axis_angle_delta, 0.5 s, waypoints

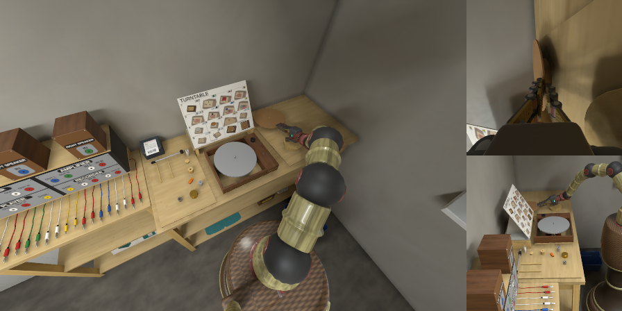R 717 -506 54, 95 9 -31, -31 -3 -95, 5. Base. Camera 44 154 900, 54 -24 -80, -41 -91 0

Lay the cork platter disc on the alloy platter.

position: 0.0 0.0 1.6; rotation: 0.12 -0.99 -0.02 6.5; gripper: 0.0
